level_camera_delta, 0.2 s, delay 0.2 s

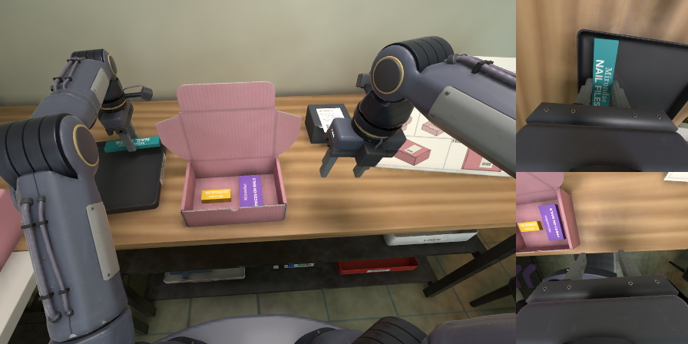R 165 368 327, -10 99 14, 99 9 7, 60. L -364 487 541, 0 100 0, 18 0 -98, 34. Base. Camera 540, 0 75 66, 100 0 0

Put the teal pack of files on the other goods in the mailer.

L505433440500502500498 B500500500
